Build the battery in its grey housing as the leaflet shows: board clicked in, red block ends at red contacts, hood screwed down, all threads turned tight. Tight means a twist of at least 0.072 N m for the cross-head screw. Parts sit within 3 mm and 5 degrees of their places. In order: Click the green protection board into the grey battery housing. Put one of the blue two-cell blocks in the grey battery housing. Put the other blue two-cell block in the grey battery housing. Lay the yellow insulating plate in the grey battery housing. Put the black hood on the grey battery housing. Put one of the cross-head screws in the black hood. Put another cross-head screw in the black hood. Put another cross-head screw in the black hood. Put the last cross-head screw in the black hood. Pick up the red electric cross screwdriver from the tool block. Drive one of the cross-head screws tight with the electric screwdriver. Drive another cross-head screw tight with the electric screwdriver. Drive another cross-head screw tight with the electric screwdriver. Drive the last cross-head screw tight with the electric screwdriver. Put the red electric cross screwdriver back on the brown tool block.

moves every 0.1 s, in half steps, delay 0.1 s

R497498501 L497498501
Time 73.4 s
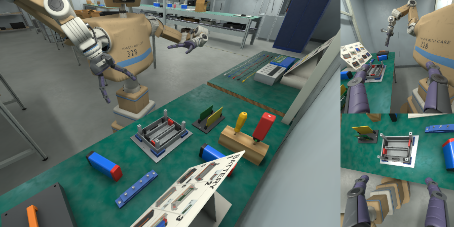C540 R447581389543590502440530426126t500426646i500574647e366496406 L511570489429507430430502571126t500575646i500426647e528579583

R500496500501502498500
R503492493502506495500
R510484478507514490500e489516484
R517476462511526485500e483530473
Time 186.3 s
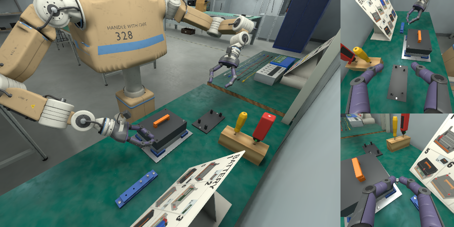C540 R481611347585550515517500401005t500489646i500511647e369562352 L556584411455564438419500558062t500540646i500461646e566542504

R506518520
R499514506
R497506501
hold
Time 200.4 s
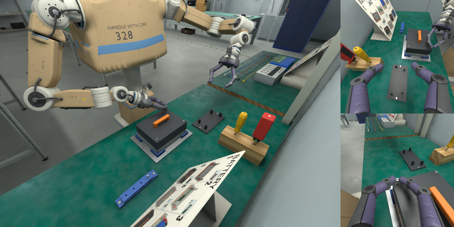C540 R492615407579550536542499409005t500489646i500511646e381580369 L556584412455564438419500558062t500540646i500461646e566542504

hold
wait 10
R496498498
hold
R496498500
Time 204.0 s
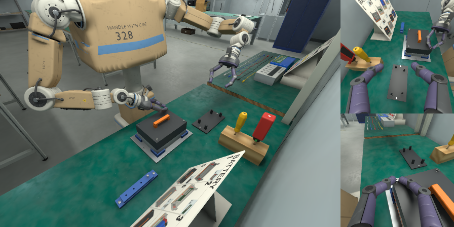C540 R492618406579550535541499409005t500489646i500511646e381581370 L556584412455564438419500558062t500540646i500461646e566542504

hold
hold
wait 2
R498500499
Ri500498500
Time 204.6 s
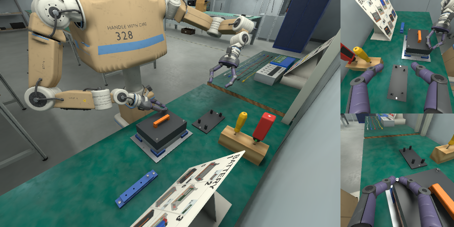C540 R492618407579550535541499409005t500489646i500511646e380581370 L556584412455564438419500558062t500540646i500461646e566542504

Rt500501500i500499500
R497498501t500499500i500501500
Rt500496500i500503499
Rt500495500i500504500
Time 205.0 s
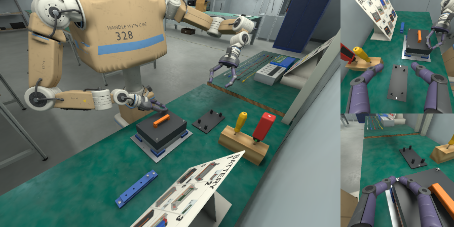C540 R492618406579550535541499409007t500489646i500512647e381581370 L556584412455564438419500558062t500540646i500461646e566542504

Ri500503500
hold
hold
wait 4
R497488501
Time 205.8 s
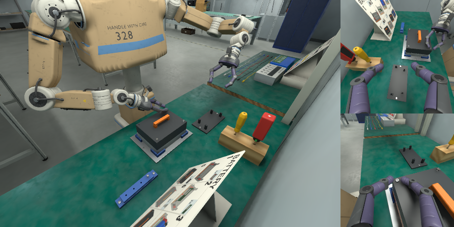C540 R492618406579550535541499409015t500484646i500515647e380581370 L556584412455564438419500558062t500540646i500461646e566542504

R498474499
R496458489
R493446475500504500500
R488452449502506501500
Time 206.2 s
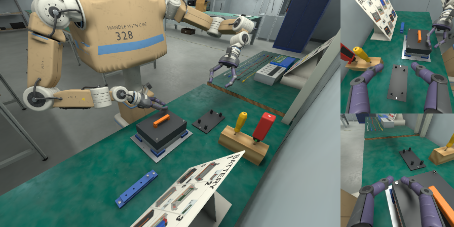C540 R491613405579550535541499409015t500484646i500515647e380580368 L556584412455564438419500558062t500540646i500461646e566542504

R484462423502506501500
R481476409500506500500
R480488402501506498500
R480494402501508498500
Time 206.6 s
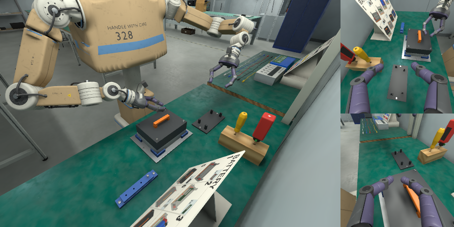C540 R489606390581550531537499407015t500484646i500515647e377573359 L556584412455564438419500558062t500540646i500461646e566542504

R481496400500508500500
R480498402500508500500
R481500400500508500500
R481500400500508500500
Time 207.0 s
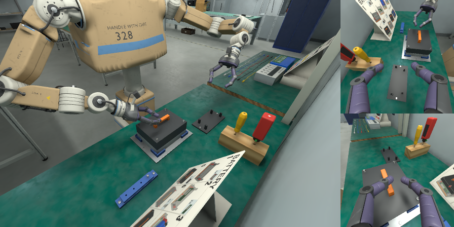C540 R485605368582550527531500405015t500484646i500515647e371565353 L556584412455564438419500558062t500540646i500461646e566542504

R480500402500508500500
R480504402500508500500e503474477
R481514404500508500500
R482530411498508499500
